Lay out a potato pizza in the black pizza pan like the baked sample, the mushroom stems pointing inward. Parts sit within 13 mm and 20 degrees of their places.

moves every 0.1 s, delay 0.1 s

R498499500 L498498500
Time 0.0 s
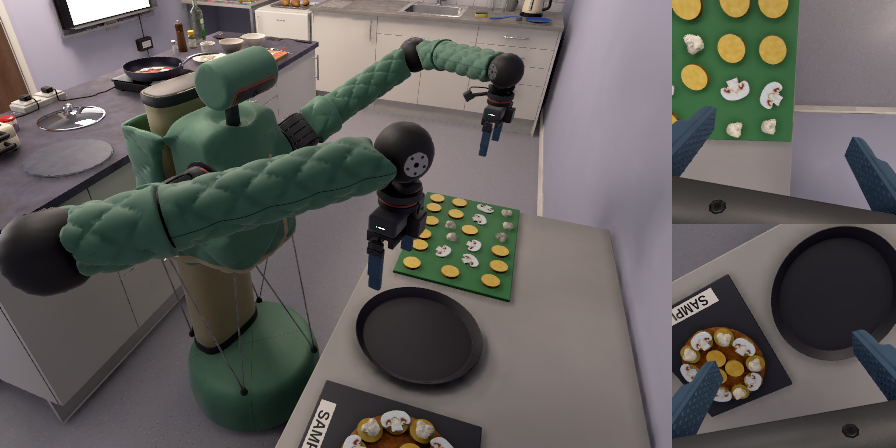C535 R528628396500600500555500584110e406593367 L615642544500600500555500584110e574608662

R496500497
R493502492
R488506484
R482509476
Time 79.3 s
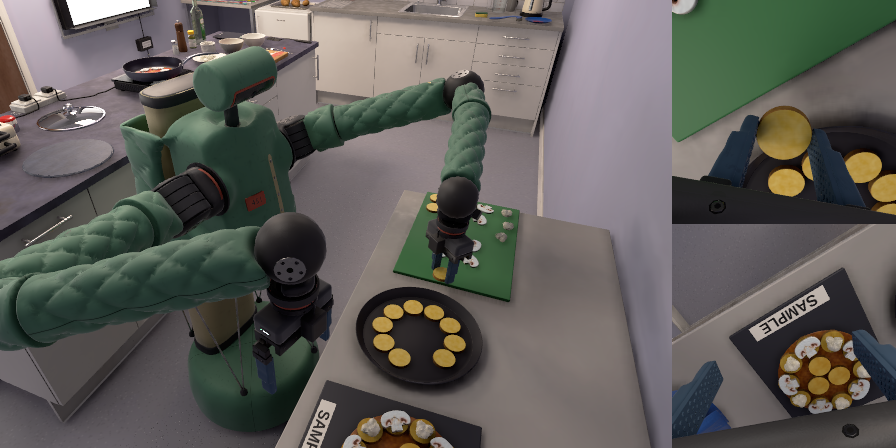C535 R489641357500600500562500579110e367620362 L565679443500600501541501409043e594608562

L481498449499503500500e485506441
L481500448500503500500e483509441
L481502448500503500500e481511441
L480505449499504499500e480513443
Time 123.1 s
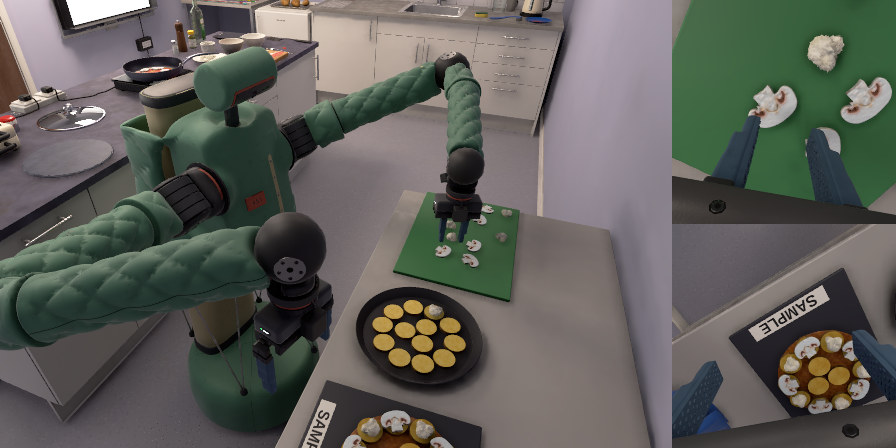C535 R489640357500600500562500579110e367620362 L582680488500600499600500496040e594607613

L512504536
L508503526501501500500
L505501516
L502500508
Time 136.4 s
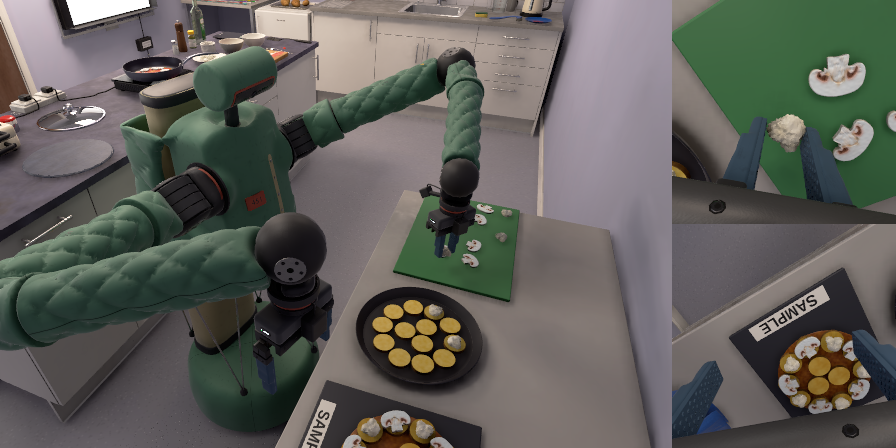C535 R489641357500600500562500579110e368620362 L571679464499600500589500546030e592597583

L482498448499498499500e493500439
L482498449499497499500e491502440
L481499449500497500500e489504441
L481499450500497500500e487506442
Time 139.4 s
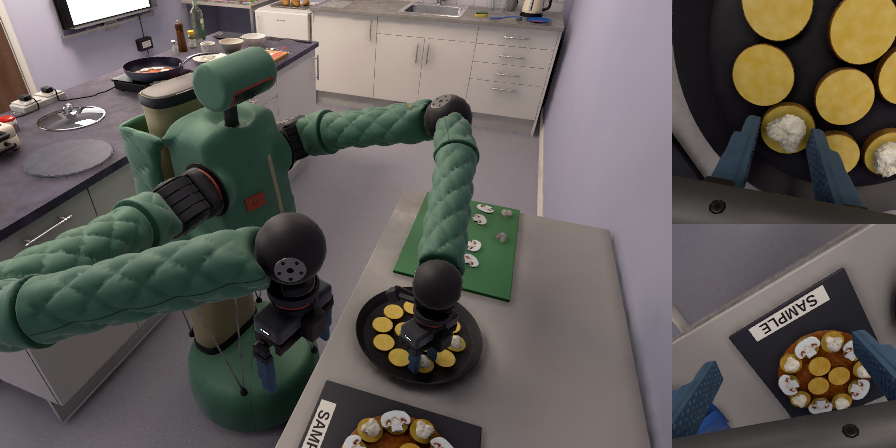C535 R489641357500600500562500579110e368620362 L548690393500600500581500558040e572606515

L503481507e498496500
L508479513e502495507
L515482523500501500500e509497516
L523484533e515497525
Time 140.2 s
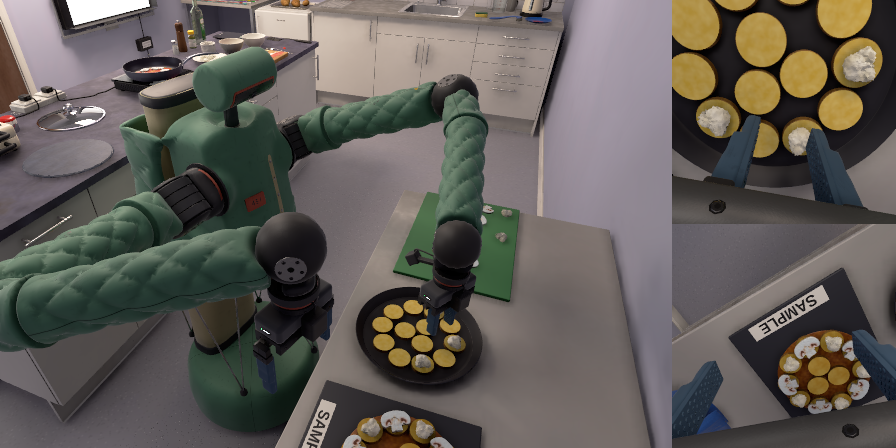C535 R489640357500600500562500579110e368620362 L562679413500600499582500557040e583599539

L533498548501501500500e518504540
L532498547e516505539
L533498548500501500500e515506541
L532499548e514507542
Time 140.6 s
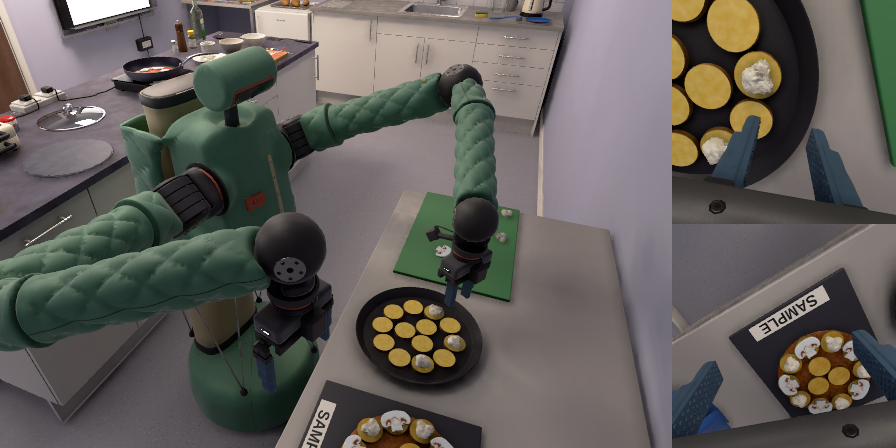C535 R489641357500600500562500579110e367620362 L575679432500600500583500556040e589599559

L533499549e512508541
L533499548501501500500e510508540
L532499547e509509539
L533498547500501500500e508510540
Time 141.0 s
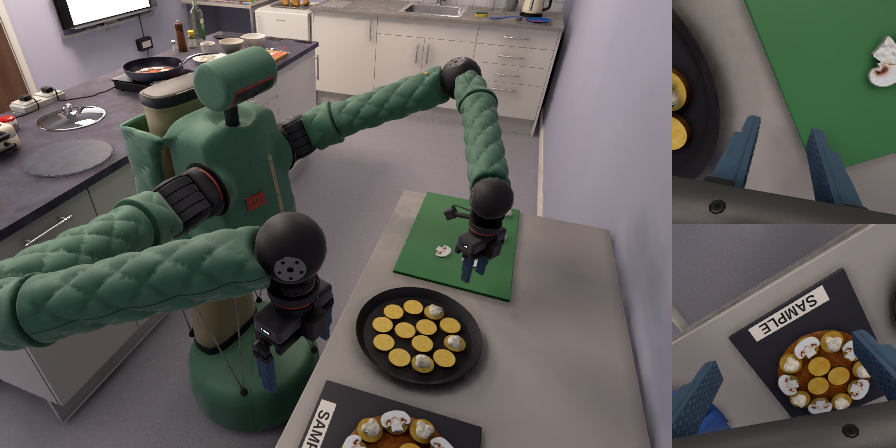C535 R489641357500600500562500579110e367620362 L589680452500600500584500555040e593601579

L533498548500501500500e506510541
L533499549e504511540
L532499548e503511538
L532500547500501500500e502512537
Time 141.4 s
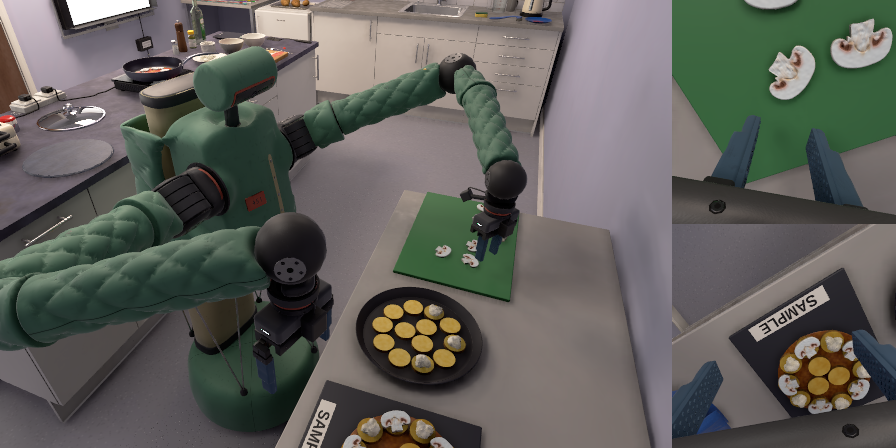C535 R489641357500600500562500579110e367620362 L602680471500600500584500554040e595604599

L532502546e501512536
L533504547e500513535
L528503541501501500500
L523504535
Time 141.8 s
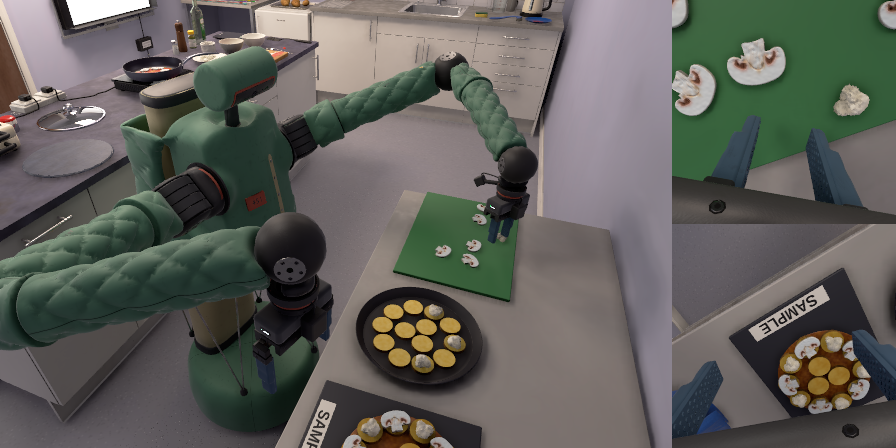C535 R489640357500600500562500579110e367620362 L616681490500600499585501553040e594608616

L516503525
L510502516
L504500508500501500500
hold
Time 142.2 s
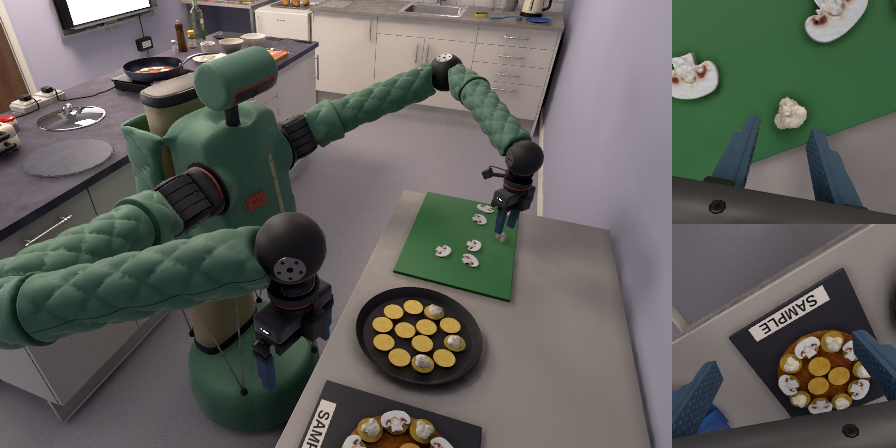C535 R489641357500600500562500579110e367620362 L622682499500600500585500552040e594611622

hold
L500499501
L500500501
L500508502500498500500e502501494
L500515502500497500500
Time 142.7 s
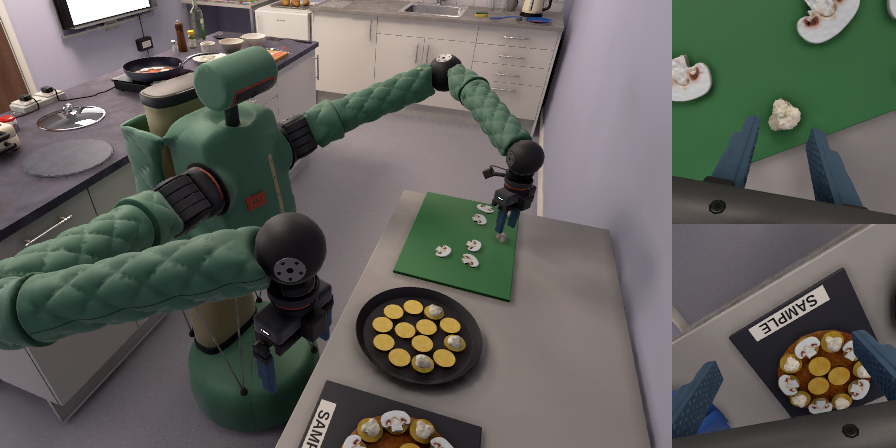C535 R489641357500600500562500579110e367620362 L622683499500600500585500552040e594611622

L500517501500497499500
L500515501500497499500
L500510501
hold
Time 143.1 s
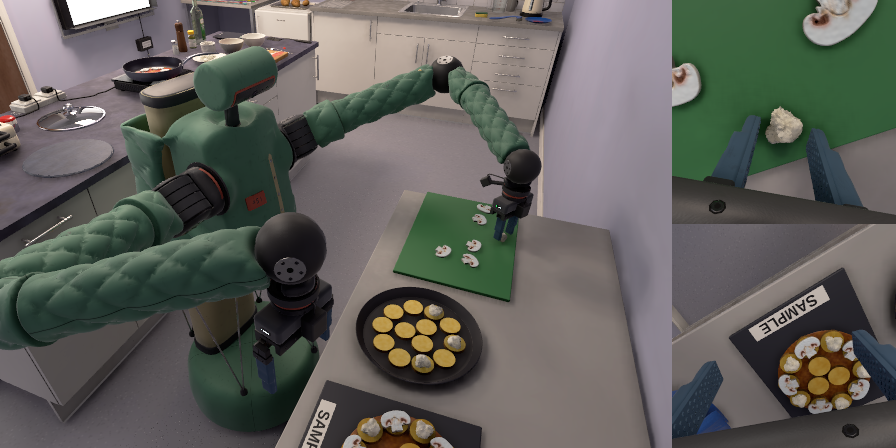C535 R489641357500600500562500579110e367620362 L622690499500600501583499556040e594613621

L499499501499500500500
L499499502499500500497
hold
L500499501
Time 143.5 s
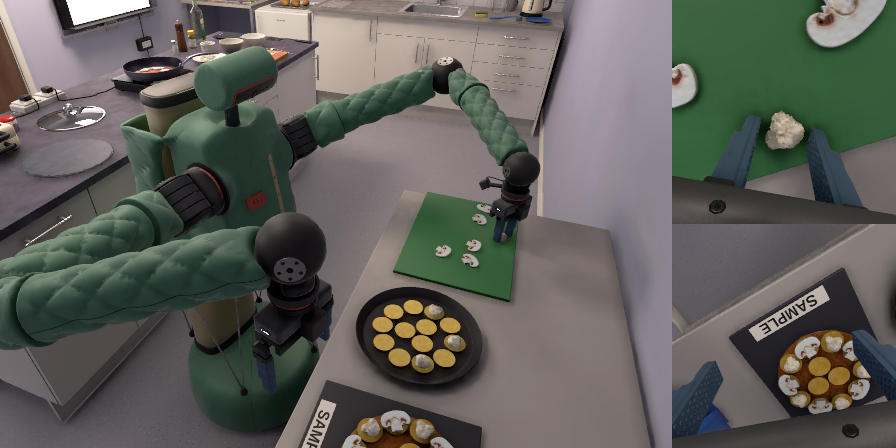C535 R489641357500600500562500579110e367620362 L622691500500600500583500556037e594614622

L500498501500500500497
hold
L500498501500500500497
L499499501
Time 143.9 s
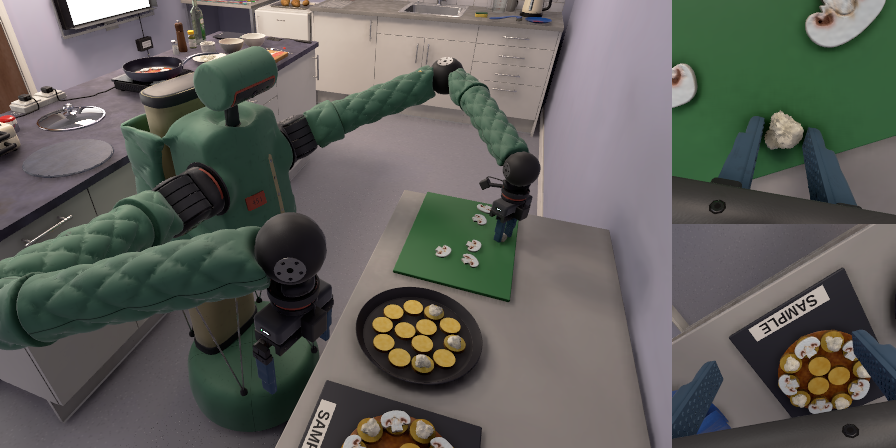C535 R489641357500600500562500579110e367620362 L622690499500600500583500556031e594613622

L499499501500500500497
hold
L500499501500500500497
hold
hold
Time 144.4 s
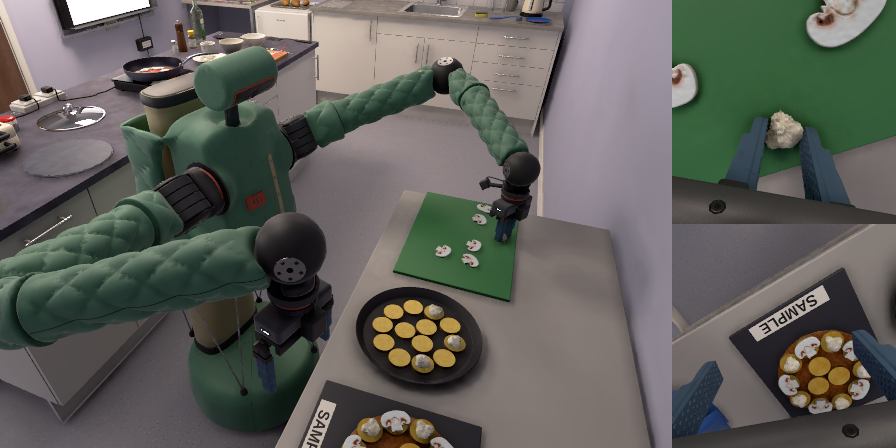C535 R489641357500600500562500579110e367620362 L622690499500600500583500556027e595613622

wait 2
L500493502
L499487501
L495481497
L489479491500501500500e500490487
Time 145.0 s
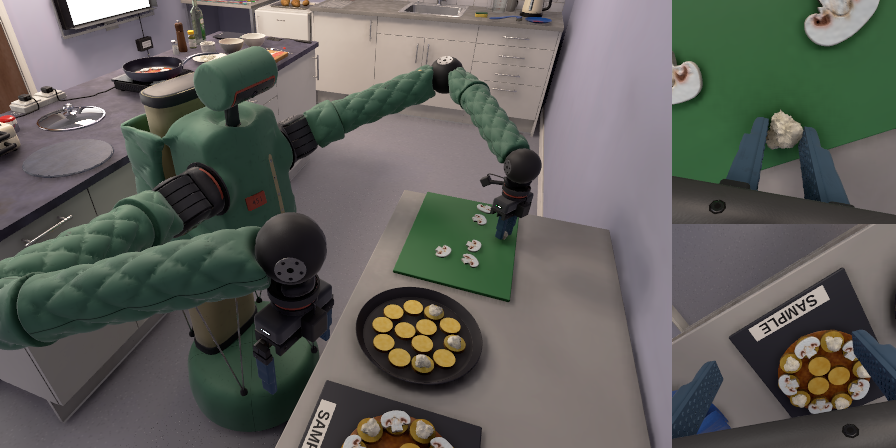C535 R489641357500600500562500579110e367620362 L622686499500600500583500556027e594612622

L480480482e501488479
L472484474500502500500e502488472
L465490467e503490465
L462493464500501500500e503491461
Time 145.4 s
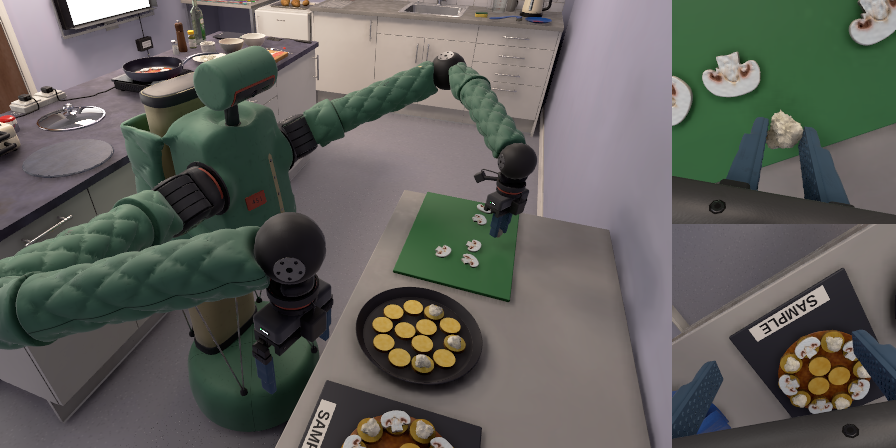C535 R489641357500600500562500579110e367620362 L611680488500600500584500554027e594606613

L459496461500502500500e503493457
L458498461e502493455
L459499462499502501500e500493455
L459498462e499493454
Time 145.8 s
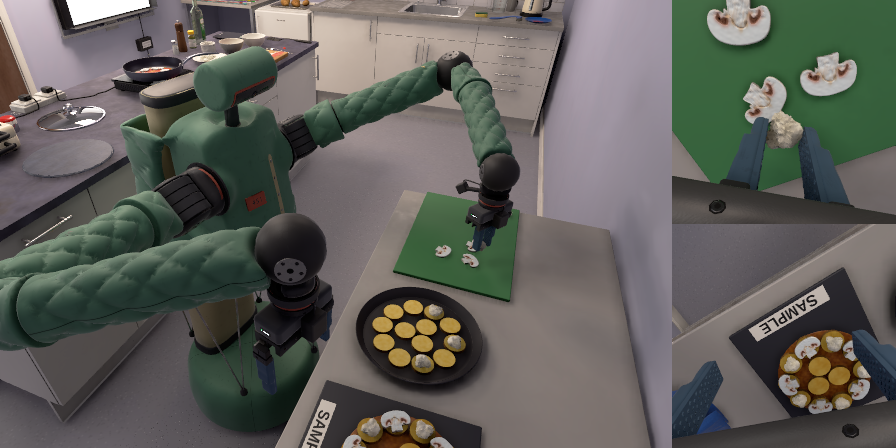C535 R489641357500600500562500579110e367620362 L594680472500600501585500552027e594602597

L459498462499502500500e498495452
L460498462e497496451
L459499461500502500500e495497448
L459499461e493497448
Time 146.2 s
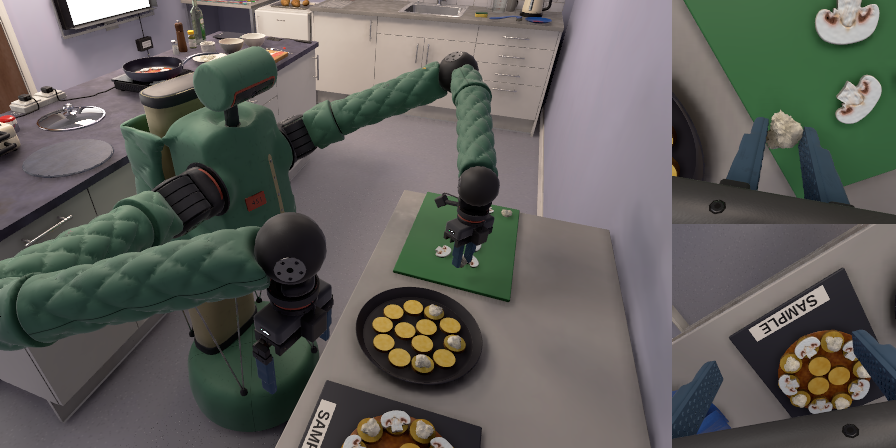C535 R489641357500600500562500579110e367620362 L578679455500600500586500550027e592598579

L458499461499502500500e492499448
L458499461499502500500e490499448
L459499462e488500448
L459498462500501500500e486501448
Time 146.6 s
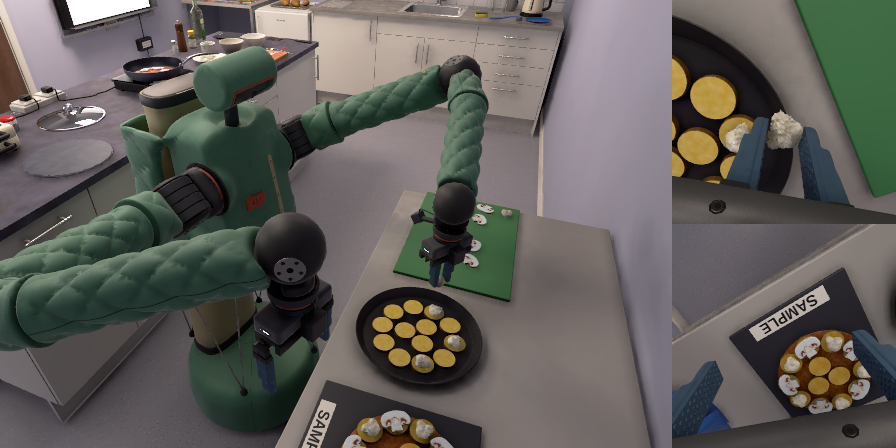C535 R489641357500600500562500579110e368620362 L561680438500600500588500548027e588596559

L459499461500502501500e485503448
L459501461499502500500e483504448
L459503461499502500500e482507448
L460504463e481508450
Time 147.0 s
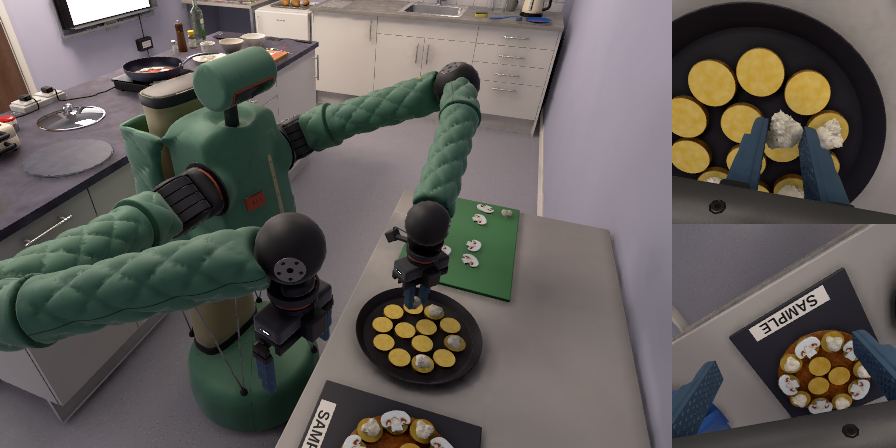C535 R489641357500600500562500579110e368620362 L544681421500600500589500546027e581595539

L465505468500502500500e482510455
L471505474e484511461
L479504481499501500500e488510471
L486502489499501500500e492508480
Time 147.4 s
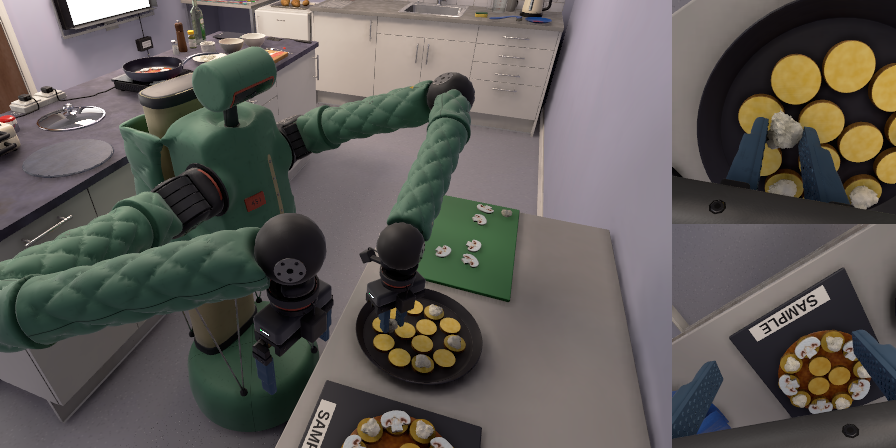C535 R489641357500600500562500579110e368620362 L531683409500600501590500544027e574597525

L494500496e496507488
Le498506492
hold
hold
L500507501
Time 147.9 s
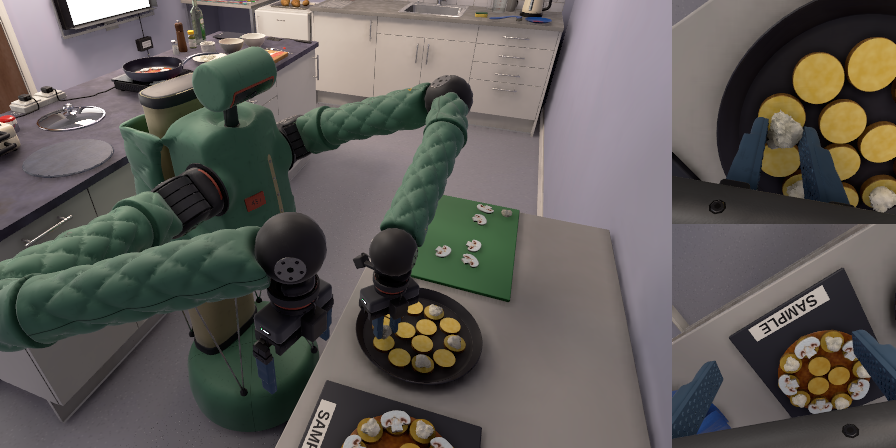C535 R489640357500600500562500579110e368620362 L530684408500600500590500544027e573597523

L500514501
L500515501
L500510501
hold
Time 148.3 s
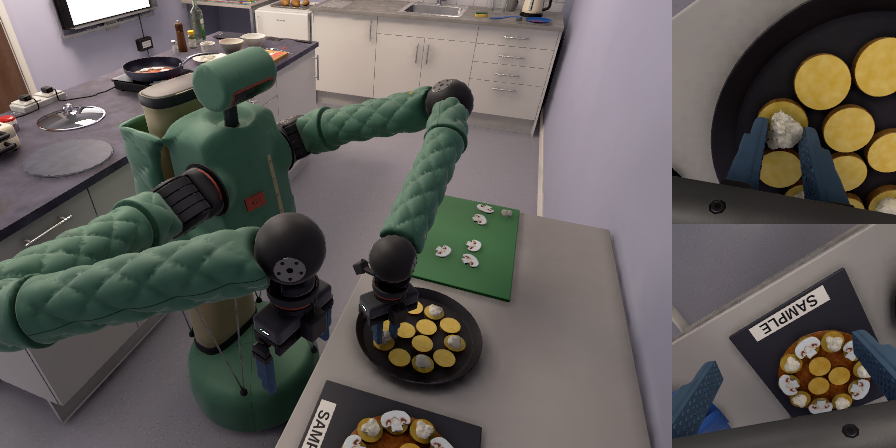C535 R489641357500600500562500579110e368620362 L530689408500600500590500544027e574600522

L499501502500500500513
hold
hold
hold
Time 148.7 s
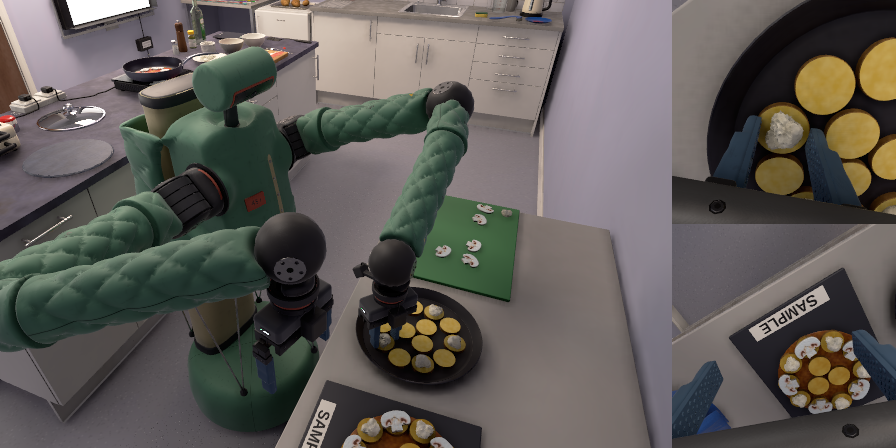C535 R489641357500600500562500579110e368620362 L530690408500600500590500544040e574601522

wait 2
L500493502
L501487502e498499498
L504482506499501500500e500496503
L509480512e504496510
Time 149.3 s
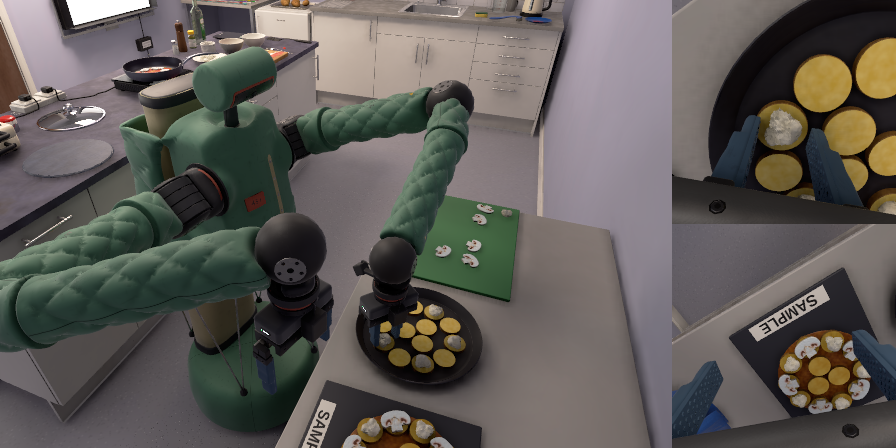C535 R489641357500600500562500579110e368620362 L530687408500600500590500543040e574598524

L518481523500502500500e511498520
L526485532500503500500e516500528
L532489539500503500500e519501536
L536493544e521503541
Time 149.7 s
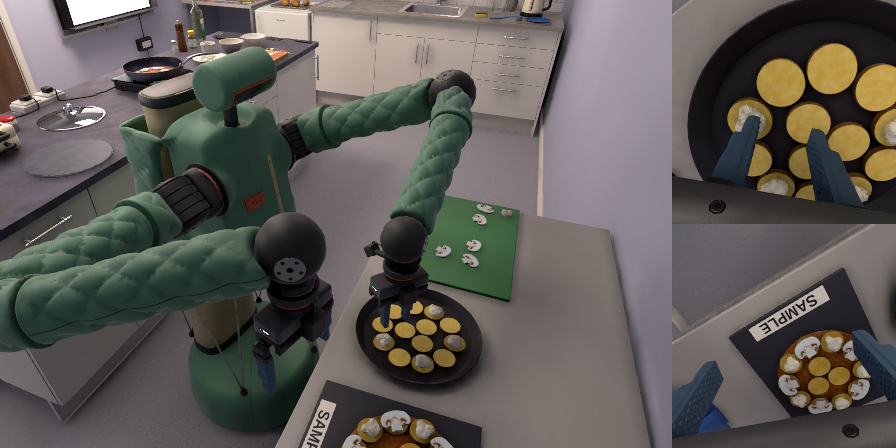C535 R489640357500600500562500579110e368620362 L539680418500600500591500540040e580595538

L538496545501502500500e521506543
L539498546501503500500e520508544
L538499546500503500500e518509545
L537499546500502500500e516508545
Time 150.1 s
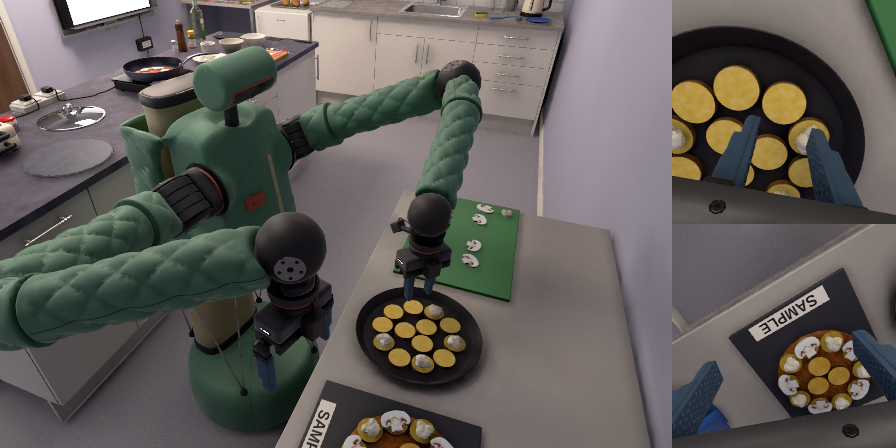C535 R489641357500600500562500579110e368620362 L554680436500600500593500537040e588597559

L537498546500502500500e514509544
L538498546501503500500e512510544
L539499546501503500500e510511545
L538499545500503500500e508512543
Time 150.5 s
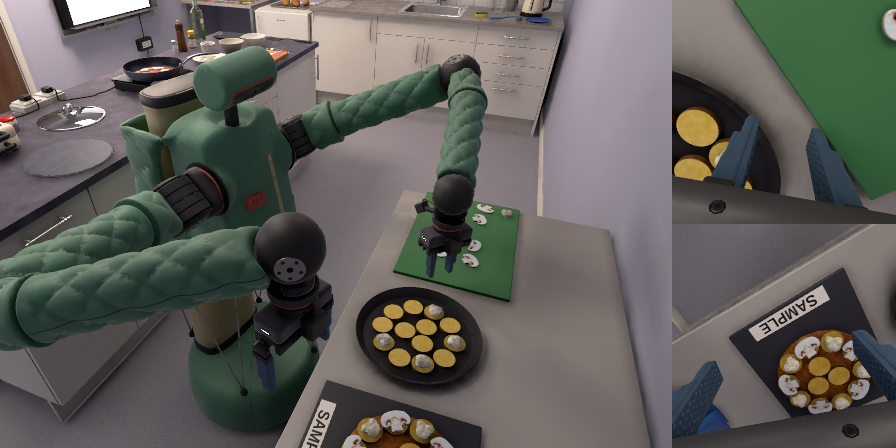C535 R489641357500600500562500579110e367620362 L570679455500600500594500534040e593599580

L538499546500502500500e507513545
L538499546500502500500e505513543
L538499546500502500500e504515542
L538498546500503500500e502514541
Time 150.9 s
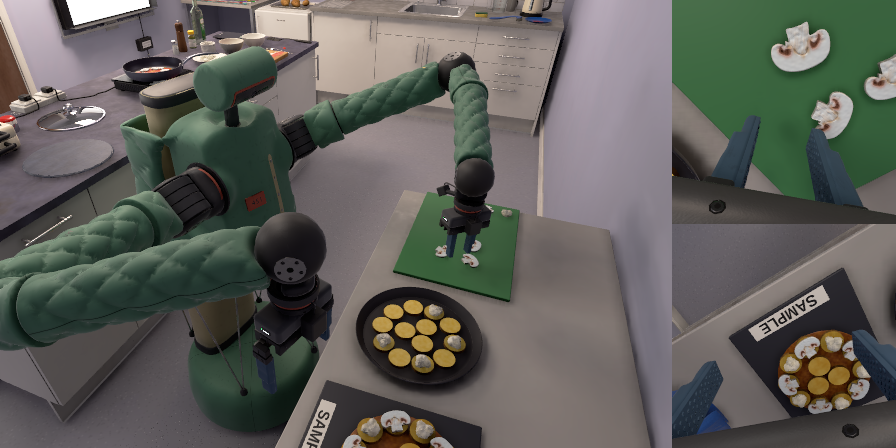C535 R489640357500600500562500579110e367620362 L586680474500600500595501530040e595604602

L538498546501503500500e500514540
L538499546501502499500e499514539
L537499545500502499500e498515535
L538498546500503500500e496514536
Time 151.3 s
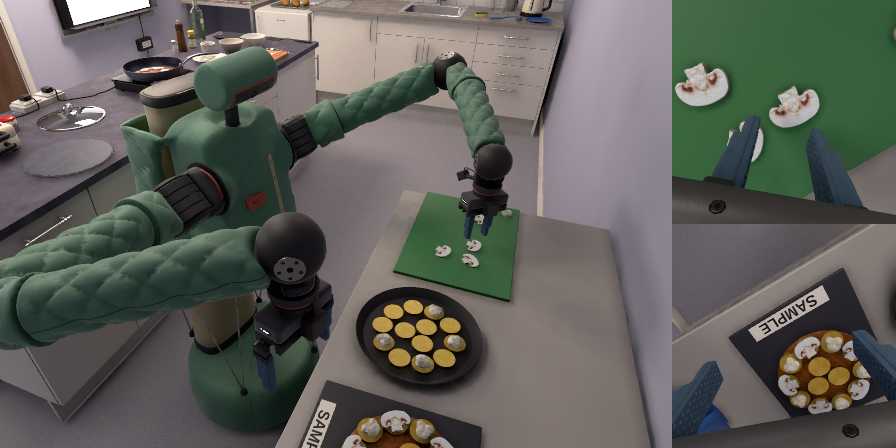C535 R489640357500600500562500579110e367620362 L602680492500600500596500527040e593609621

L538500546e495514535
L538500546500502500500e495515532
L537502545500503499500e495515529
L538504545e495516527
